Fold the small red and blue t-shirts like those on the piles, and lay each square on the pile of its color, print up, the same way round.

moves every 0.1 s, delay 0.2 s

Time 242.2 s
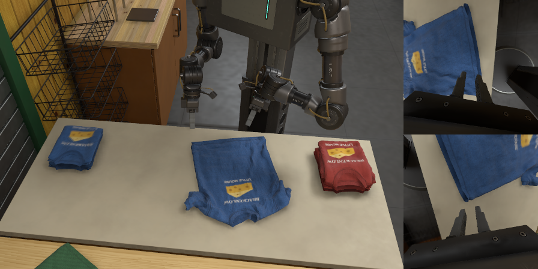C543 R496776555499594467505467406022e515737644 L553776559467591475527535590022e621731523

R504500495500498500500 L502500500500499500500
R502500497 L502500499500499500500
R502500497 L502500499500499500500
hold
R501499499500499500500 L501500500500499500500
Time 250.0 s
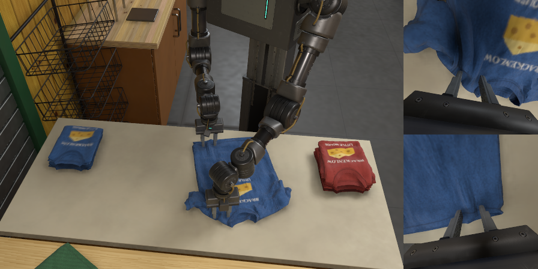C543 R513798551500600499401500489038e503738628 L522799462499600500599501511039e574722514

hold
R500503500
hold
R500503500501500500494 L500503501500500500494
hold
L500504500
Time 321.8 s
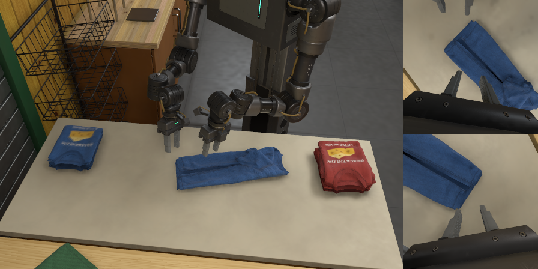C543 R477775522500596471437477426042e488728604 L512766507486599494575515564042e587737539

R500500501e473491497
Re471489497
Re469488497 L500500500
Re469487497
Re470485497
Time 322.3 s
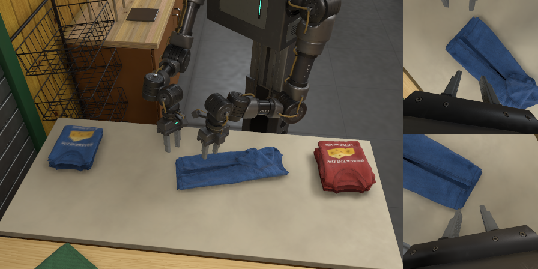C543 R477775522500596472435479427042e474723603 L512766505487599494576514564042e586737538

Re470482497 L500500500
Re471481496
Re472480494
Re474478493
Re475476492
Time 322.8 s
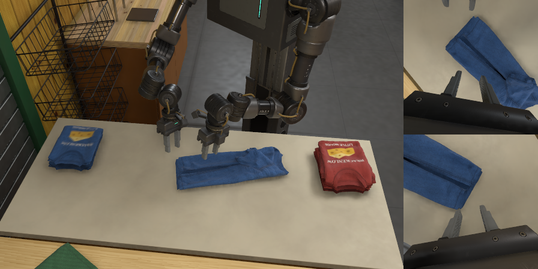C543 R477775522500596472435479427042e459714600 L512766505487599494576514564042e586737538

Re477475491
Re479474490
Re482473488
Re484472487
Re486471486
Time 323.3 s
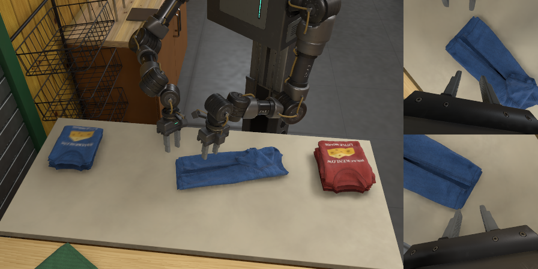C543 R477775522500596472435479427042e447701595 L512766505487599494576514564042e586737538

Re488470485
R501500501501503498503e493476486 L500500496500501499503
R501500502504508495500 L499500489499503496500
R501500502505513494500 L496501484500506494500
R500501502505515495500 L493503484501510494500
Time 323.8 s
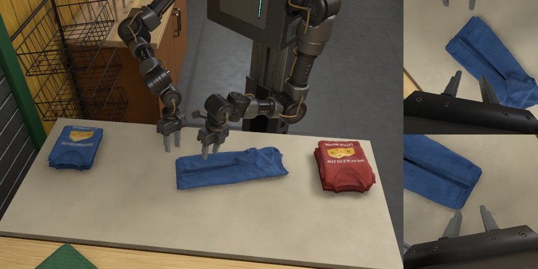C543 R477775522501596473432481429045e443688589 L512766504488599494577513563042e585736536

R501503502505515495500 L488505486502513496500
R502505502505516495500 L483508488502514496500
R503506501505516496500 L477511491503514496500
R503507501505516497500 L473514494503514496500
R503507501505516496500 L470516496502514497500
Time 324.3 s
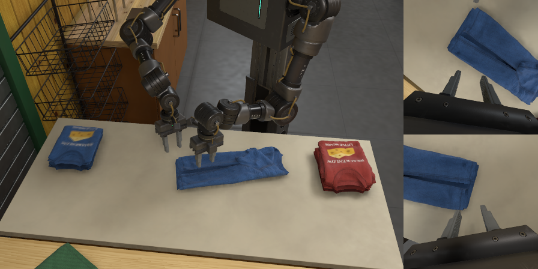C543 R478777523504598482413495450045e446691587 L506769496497600498589503545045e572733533

R503509501505516496500 L467519498502514497500
R504508500504515496500 L467519500502513497500
R505508501504513497500 L470517502502511497500
R504506501503510498500 L476513502501509498500
R503504500502507498500 L483509502501506499500
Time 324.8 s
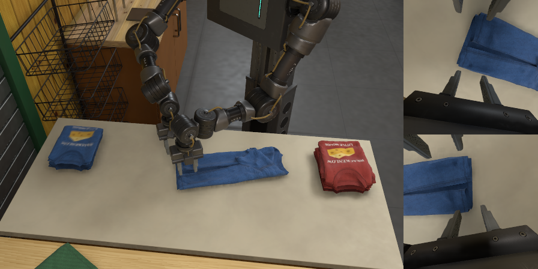C543 R480781524507599489403504477045e452695584 L489779495504600504598495521045e554724529

R502502500501504499500 L490505502501504500500
R501501500
hold
R500500500500500500500 L500500500
hold
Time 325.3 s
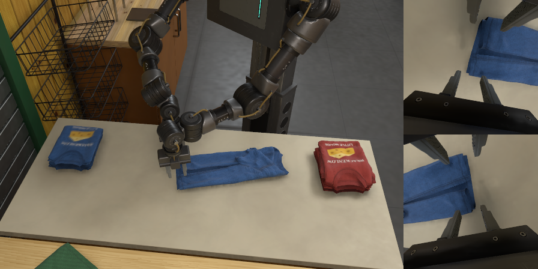C543 R481783524508599491401507486045e453696584 L483783496506600505599493513045e549720528

L500500500
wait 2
R500503500 L501503500
R500506500 L501507500
R501511500501500500500 L502511500
R501515500502500500500 L502514500499500500500
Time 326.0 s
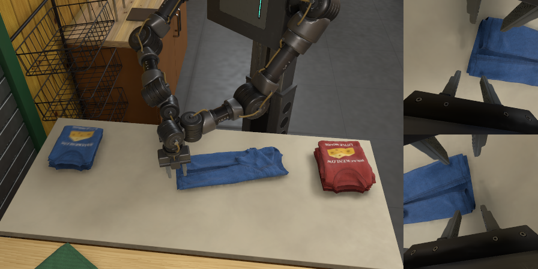C543 R481783524508599491401507486045e454696584 L483784496506600505599493513045e549720528

R502518500502500500500 L502518500
R501519500502500501500 L502519500
R501517500 L502517500500500500500
R501515500501500500500 L502515500
R501511501501500500500 L501511500
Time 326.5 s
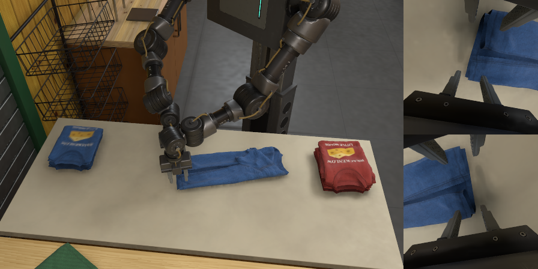C543 R481792524508600494401507487045e460699581 L484792496506600504599493513045e548720527

R501507500 L500507500
R500504500 L500503500
hold
hold
R500499500501500500500
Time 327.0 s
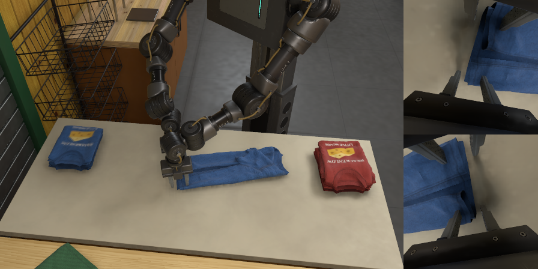C543 R482797524508600495401507487045e463700580 L484797496506600504599493513045e548719527

R500500500 L500501500
hold
R501502500 L500502500
R501502500 L500503501
R500502500 L501503501
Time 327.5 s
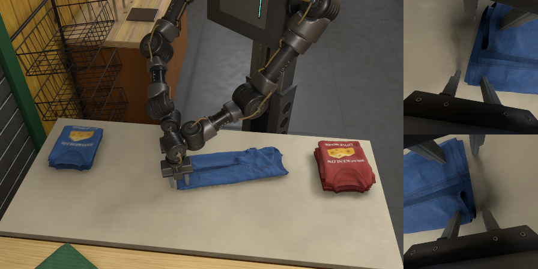C543 R482797524508600496401507487045e464700579 L485797496506600504599493513045e547719527

R500502500 L501502500
R500503500 L501503500
R500503500 L500503500
L500503500
R500502500
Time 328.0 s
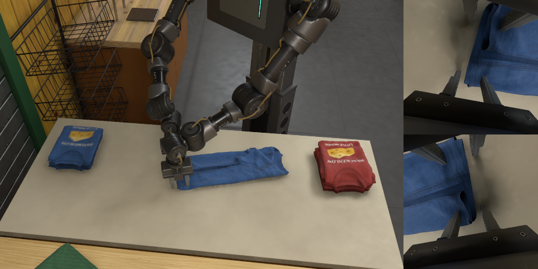C543 R482798524508600496401507487045e465700579 L485798496506600504599493513045e547719526

R500503500
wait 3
R501502500500500500496 L501503500500500500496
R502502500500500500492 L502503500500500500492
R503502500 L503503500
R503502500500500500493 L503502501500500500495
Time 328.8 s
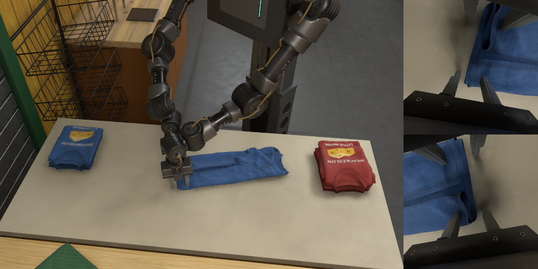C543 R482798524508600496401507487039e465700579 L485799496507600504599493513038e547719526

R502502500 L504503501
R502502501500500500495 L503503500500500500495
R502502501 L503502500
R502502501500500500496 L503503500500500500496
R503502501 L504503500
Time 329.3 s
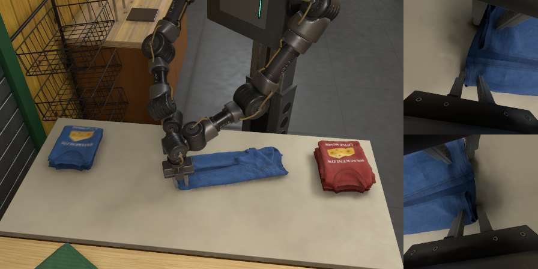C543 R483798524508600496401507487027e465700579 L486798496507600504599493513028e549720527

R502502501500500500496 L503503500500500500495
R503502501 L504503500
R502502501500500500495 L504503500501500500495
R502502501 L504503500
R502503501 L503503500
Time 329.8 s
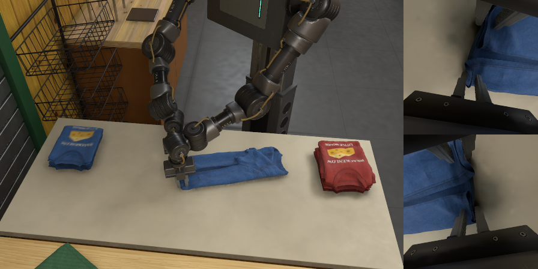C543 R485798524508600496401507486015e465701579 L488798496507600504599493513015e550721527

hold
hold
R501502500500501500492 L502503500500499500493
R501502500500501500492 L502503500500499500493
R499503501 L501503500500500500500
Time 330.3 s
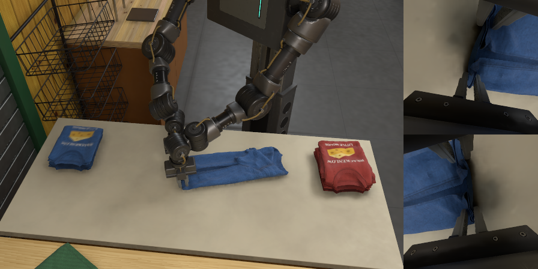C543 R485798524508600495401507487007e465701580 L488798497507600504599493514008e551722528

hold
hold
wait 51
R499501499500499502500 L502500497500499501500
R498498496500498503500 L503497495499498502500
R498494493499497504500 L504493492499497503500
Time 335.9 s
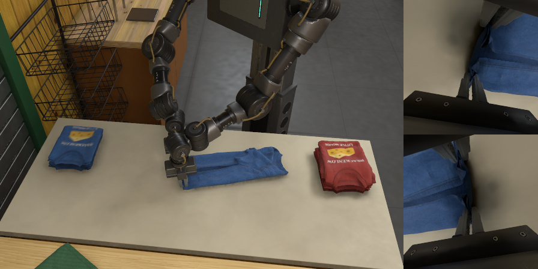C543 R485798524507600495401506487007e465701580 L488798496506600504599493514007e551722528

R497491491498496504500 L504490490499497505500
R496489488498496505500 L503487487498496506495
R496487486498496506500 L502486487498496506500
R496487485498495505500 L500486486498496505500
R495487484498495504500 L498488485499496504500
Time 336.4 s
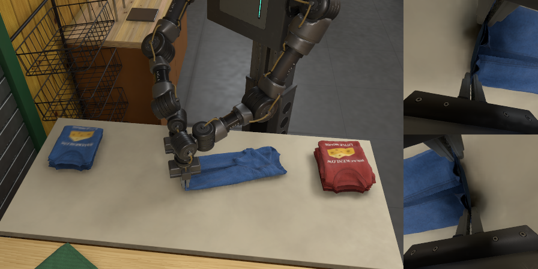C543 R484793518499600492402498480005e466698576 L490792491497600501598503520004e558726529

R494489483498496502500 L496489484499496503500
R494491482498497501500 L495490484499497502500
R493491482498498501500 L496491483499497501500
R493491482498497501500 L496492483499497501500
R493492482499497501500 L496492483499497501500
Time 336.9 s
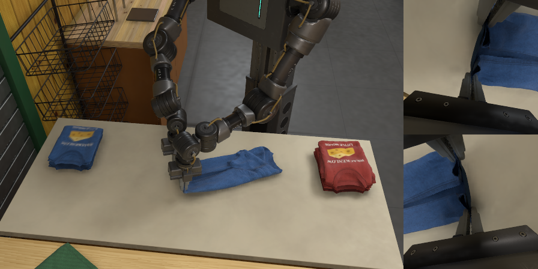C543 R480787509496599489404493473005e468692571 L488787482492600499596508526004e557725526

R493492483499497501500 L496491483499497501500
R493491483498497501500 L497491484499497501500
R493490484498497501500 L497490485499497502500
R493487486498496501500 L497487487499496502500
R496484490498496501500 L498484490499496502500
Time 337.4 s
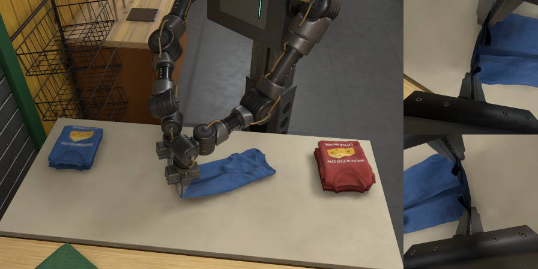C543 R477782500495599486406491468005e474687565 L486782473490599497594511532004e554721521

R499482495498497502500 L501482494499497502500
R501481498 L503481498499498502500
R505481500498499501500 L506481500499499502500
R507481500498499501500 L508482501499499502500
R509482501499499501500 L510483502
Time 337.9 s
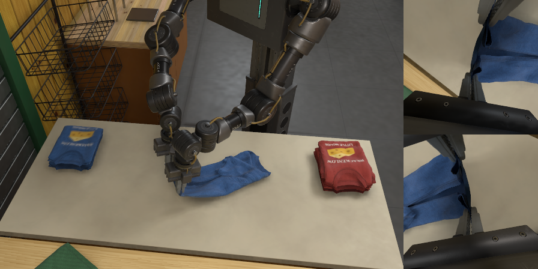C543 R477773497494598482408487464005e469683565 L487772470486599495592515536004e555722521

R509483502499499501500 L511483502499499501500
R510484503e493492499 L512484503499499501500
R511484504499499501500 L511484505500499501500
R512484505 L512484506500499501500
R512485506 L512485506
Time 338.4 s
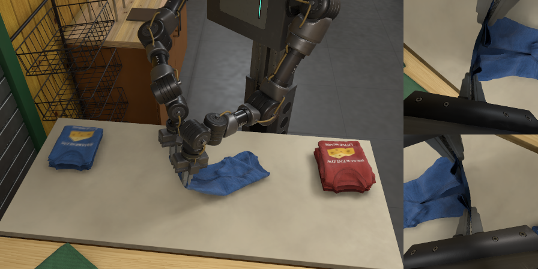C543 R482763498492598480409485462005e464679566 L493763472484598493591518537004e560726524

R512485507499500501500 L512485507500500501500
R511486507 L511487507500500502500
R511488507e497493499 L510488507
R509490506500499500500e497489497 L509490507499499500500e508504502
R507493505e497489497 L507493505499499500500e507503500
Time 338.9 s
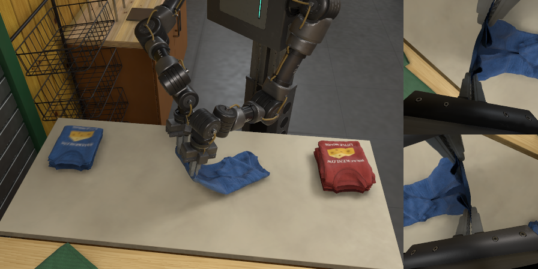C543 R488756501491597478409483462005e462677566 L499755475481598493591520537004e563728528

R505496504e498492498 L504496503e504502501
R502498502500500500500 Le501500501
L500499501
hold
hold
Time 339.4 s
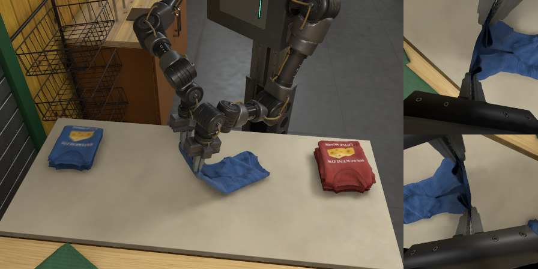C543 R490754503491597478409483462005e461674565 L501753477482598492590520538004e565729529

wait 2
R503497502 L504498502500499501500
R507495504500499500500e499494498 L508496505499499502500
R511493506500498500500e499488496 L513494508498498502500
R515492508500497499500e498485496 L517493509498497502500
R519492510500497499500e501486495 L521494511498497502500
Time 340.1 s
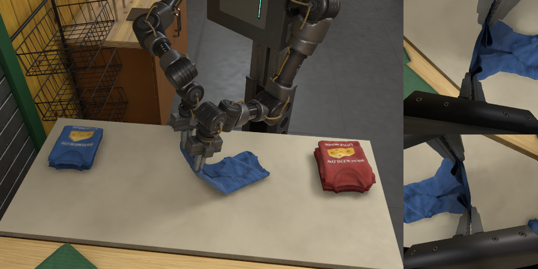C543 R492752504491597478410483461005e461671564 L503752478480598491590522539004e568731531

R520494512500497499500e503487494 L523495512497497503500
R521496512e506488493 L523497513497497503500
R522498512e509489492 L524499513497498503500
R524500512500499500500e512490491 L524501512497499502500
R524502512e513496492 L524502511497499502500
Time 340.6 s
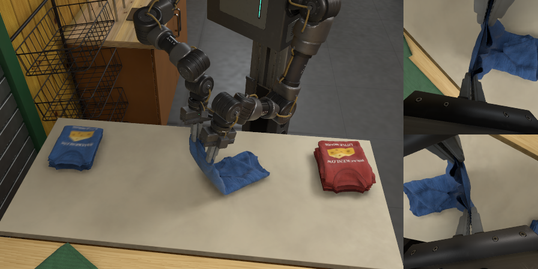C543 R502749509493597477411484457005e463664561 L514749484476596485586529542004e580736539

R521503511e513502494 L522503510498499502500
R518504509500500501500e513500494 L517504509498499502500
R513504506e511495494 L512504506
R508502504e508494495 L508503504499500501500
R504501502e503497498
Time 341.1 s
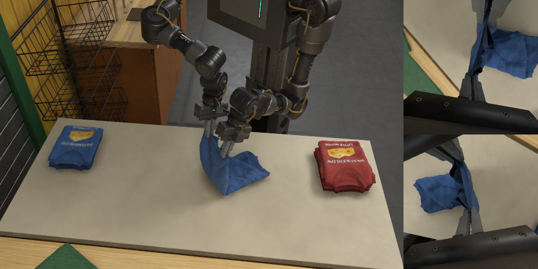C543 R513751515492597477412483456005e469663558 L526751490473594480584534542004e591738547

Re502499499
hold
L500500500
hold
R499500501 L500500501
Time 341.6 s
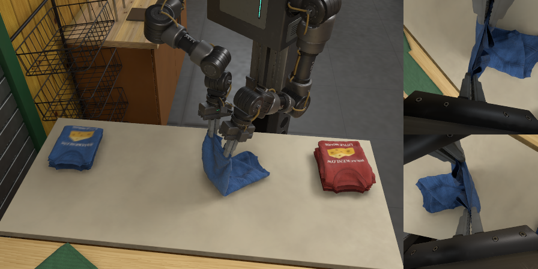C543 R515751516492597477412483456005e470662557 L527751490472594479584534542004e592738548

L498500501 B500500502
R498500501500501500500 B500500504
R498499501 L497500500500501500500 B500500507
R497499502500501500500 L496500501 B500500510
R496500502500501500500 L495500502500501500500 B500500512
R495500503500502500500 L494500503499502500500 B500500514
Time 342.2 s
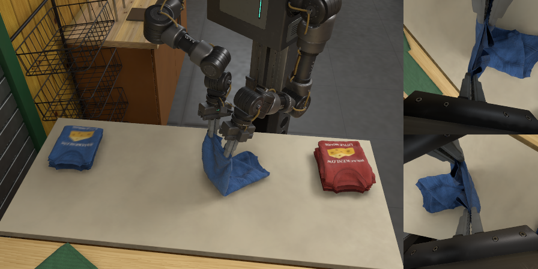C543 R515751515492597477412483456005e470662556 L528751490472594479584534542004e592738548

R493500505500502500500 L491499503500502500500 B500500516
R491500505500502500500 L489499503500503500500 B500500517
R489500505500503500500 L486500504500503501500 B500500519
R488500506500504500500 L485500505500503501500 B500500521
R488500507500504500500 L484500505500504500500 B500500522
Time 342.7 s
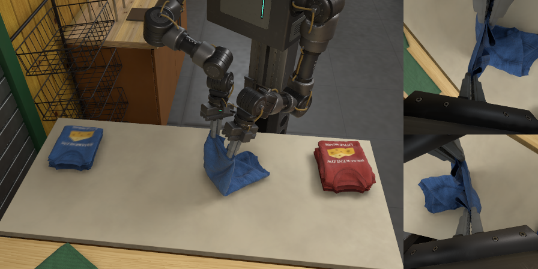C543 R517751515493597477413483454005e470662551 L530751490473594479583534543004e594738549

R487500507500504500500 L484500505500504500500 B500500522
R486500508500504500500 L482500506500504500500 B500500522
R485500508500504500500 L481499506500504500500 B500500523
R485500508500505500500 L481499506500505500500 B500500523
R485500508500505500500 L481500506500505501500 B500500523
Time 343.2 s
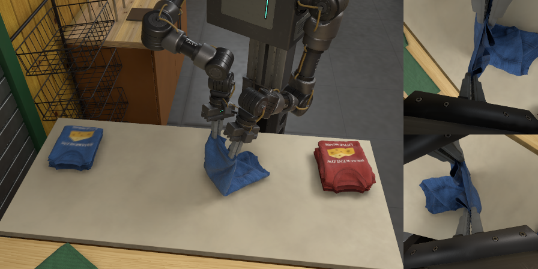C543 R518751514493597476413483453005e469663546 L531751489473594478583534544004e594737549

R485500508500504500500 L481500506500504501500 B500500522
R485500508501504501500e489496503 L481500506500504500500 B500500521
R485500508501505501500 L482499506500505500500 B500500520
R485499507500505500500 L483499505500504500500 B500500519
R487499507500504500500 L483499505500504501500 B500500517
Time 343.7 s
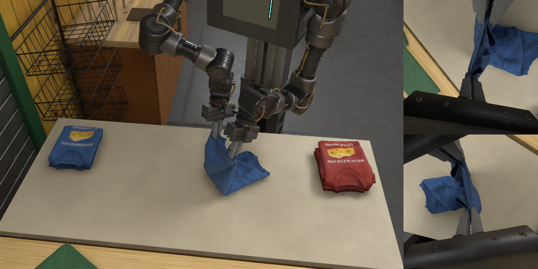C543 R518751514493597477413483453005e468662540 L531752489473594478583534544004e594736550

R488500507500504500500 L483500505500504501500 B500500516
R489500506500503500500 L485500505499503500500 B500500514
R489500505500503500500 L487500504499503500500 B500500511
R490500505500503500500 L489500503500503500500 B500500509
R492500505500502500500 L490500503 B500500507
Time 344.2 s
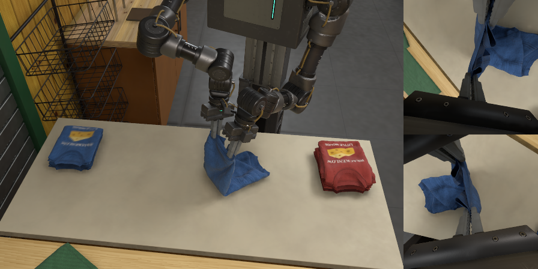C543 R517751515493597477413483454005e466662536 L530751490473594478583534543004e594735551

R494500504500502500500 L492499503500502500500 B500500504
R495499503 L494500503
R496499502500501500500 L495500502
R497500501 L496500501500501500500
hold
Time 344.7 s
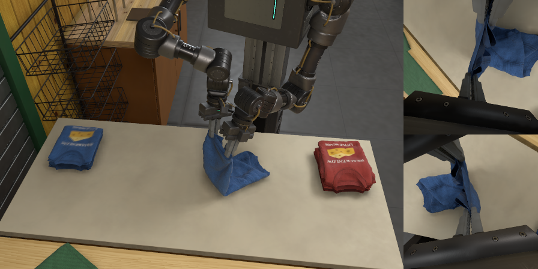C543 R515751516492597477412483456005e464662536 L527752491472594479584534542004e592734551

R500500501
hold
hold
hold
hold
hold
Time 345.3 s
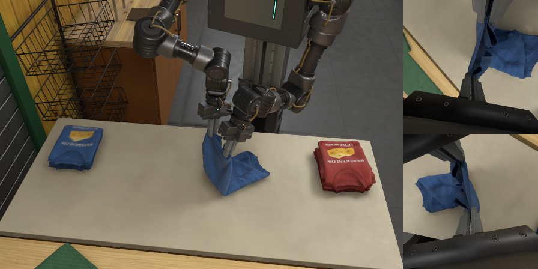C543 R514751516492597477412483457005e464662536 L527751491472594479585534541004e592734551

R504501502 L504501502
R508502504500500499500e508495496 L508502504501500499500
R512504506e512490493 L512504506
R515505507501500499500e516492493 L515505507502500498500
R518507509e518496493 L518507508502500497500
R519509509501500498500e517501495 L519509509502500497500
R519510509501500498500e514508497 L520511510502500498500
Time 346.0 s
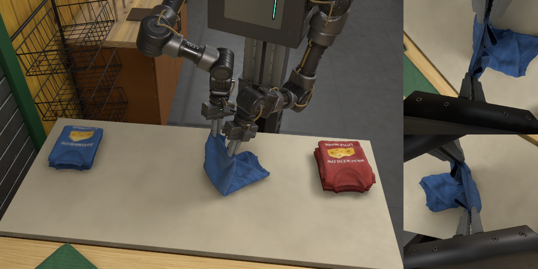C543 R520753519494597478411484457005e471659533 L532753493475595481585531542004e595735554

R518510509501500498500e513512499 L519510509502500498500
R519511509501500498500e513512499 L518511509502500497500
R519513509501500498500e514512499 L518512509503500497500
R518514508501500499500 L518513508503500497500
R516514508501500500500 L517514508503500497500
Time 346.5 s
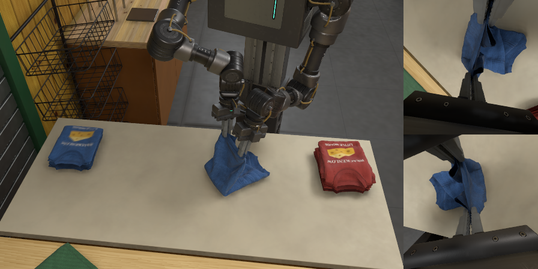C543 R530759523497598479411488456005e479665532 L542759498479597485587525542004e601737561

R515515508e514519503 L516516507502500497500
R515516508501500500500e514520504 L514517507502500497500
R514516507e515518504 L513517507503500497500
R514517507501500501500 L513517507503500497500
R513518506501500501500 L513518506502500498500
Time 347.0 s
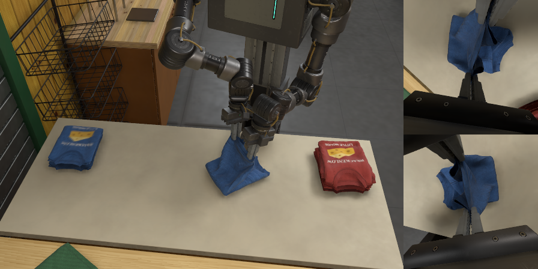C543 R539767528497598481411489456005e487674533 L551767502484598490588519543004e606738566

R512518506501500500500 L514519506502500498500
R511519506501500500500e508520508 L512519506
R511519506502500500500e507525511 L511519506
R511520506502500499500e506523510 L510520506
R510520505502500499500e505521510 L509519505
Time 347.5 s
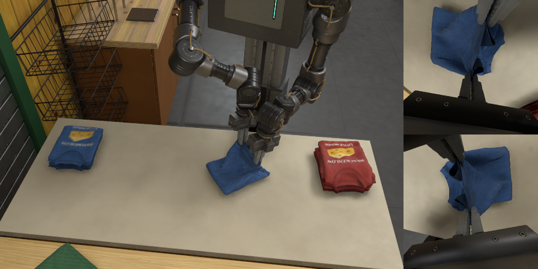C543 R545777531496599483411489456005e494684537 L558777506487599494589514544004e610738571

R508518504e505517509 L508518504
R506515503501500500500e503516510 L507515503
R504511502e501515509 L505511502
R502507502e499512507 L502507501
R501503501 L501503501
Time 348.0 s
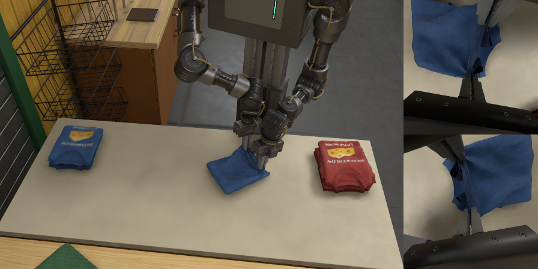C543 R550787533497599487411491456005e496694542 L562787508487599494589514544004e614738575

L500501500
hold
hold
hold
hold
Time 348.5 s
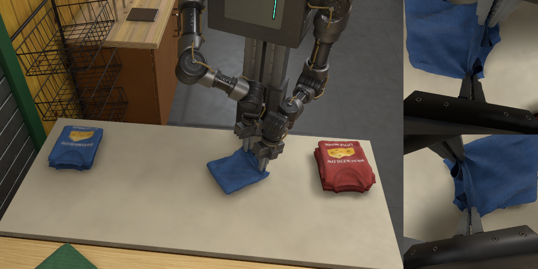C543 R550788533497599486411491456005e496696543 L563788508487599494589514544004e614738575

hold
L500499500
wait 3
R500500501501500500510 L499500500500500500512
hold
R500500500 L500500500
hold
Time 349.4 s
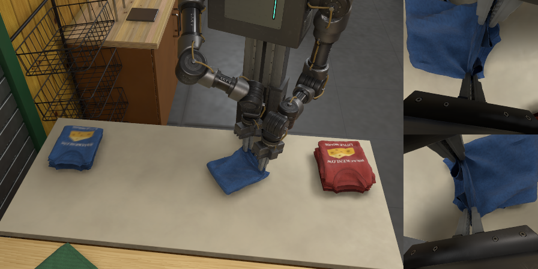C543 R550788533497599487411491456015e496696543 L562788508487599494589514544011e614738575

R500500500500500500512 L500500500500500500512
R501500501 L501500501
R503501502500500499500 L503501502
R504501502 L504501502
R504501502 L504501502500500499500
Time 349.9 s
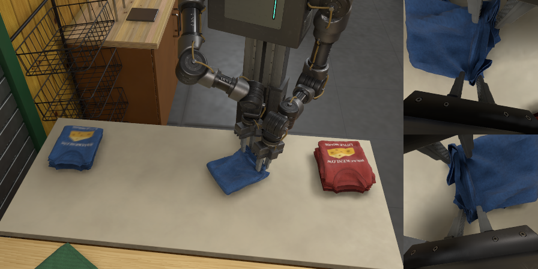C543 R551788534497599487411492456027e496696543 L563788508487599494589514544028e614738576

R504501502501500499500 L504501502
R504501502 L504501502
R504500502 L505501503
R505500503 L506500503
R508501505500500499500 L508500504
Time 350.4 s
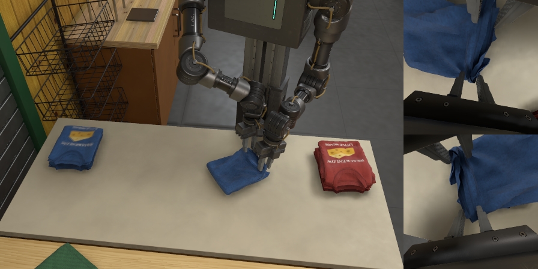C543 R553789535499599488411493456027e497696544 L565789510488599494589514544028e616738577

R510501506 L510501506
R512501506501500499500 L512501507
R514500507501500499500 L514500507
R514497506500500498500 L513498505
R511494503499500498500 L511495503500500501500
